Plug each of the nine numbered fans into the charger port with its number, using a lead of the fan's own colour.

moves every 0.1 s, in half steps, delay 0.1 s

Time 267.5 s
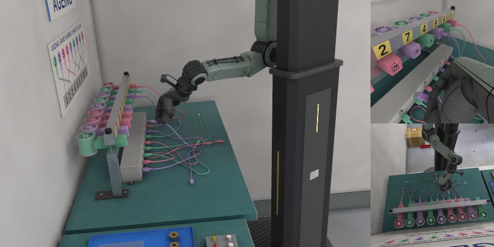C522 R464640610457587477472511595000t522545629i525563631m509554576r487551568e573588643

R474476578499538507500
R464484559500526504500
R455492538501516502500
R456496519
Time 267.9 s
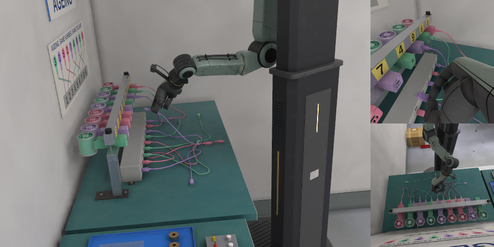C522 R457635626449585486495513599000t522545629i526563631m509554576r487551568e570587641

R463500505
R480500500t501507497i500493496
R496500500t501505498i500495498
Rt501504498i500496498
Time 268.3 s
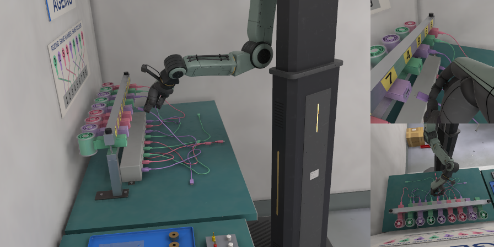C522 R451635627449585488497512599000t522545629i525563631m509554576r487551568e563587639

hold
Rm500500501r500500501
hold
R498496501500500489500
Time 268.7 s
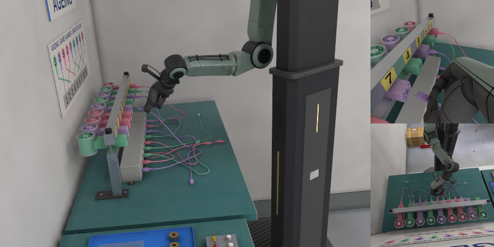C522 R451635627449585488497512599000t522545629i525563631m509554576r487551568e563587639

R498492501501500476500
R496490500501500471500i501495497m500500501
R496490500501500471500
R494490500501500471500i501496497
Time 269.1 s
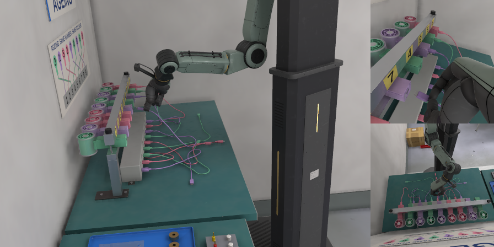C522 R451634627463592489499512599000t522545629i525563631m509554577r487551568e557586636

R494490500500500470500t501505498i501495497m500500499
R493490499500500470500t501504498i501496497
R494490500500500474500t501505498i501495497
R496494500500500485500t501504498r500500499
